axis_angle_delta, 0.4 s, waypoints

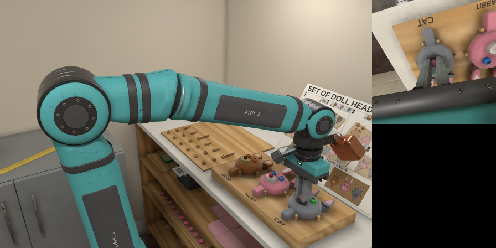R 511 14 100, 0 0 -100, -16 99 0, 11. Base. Camera -10 -617 666, 28 87 -41, 95 -32 -3

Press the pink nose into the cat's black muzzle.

position: 0.0 0.0 0.0; rotation: -0.15 -0.14 0.98 0.8; gripper: 0.7
base: 0.0 0.0 0.0
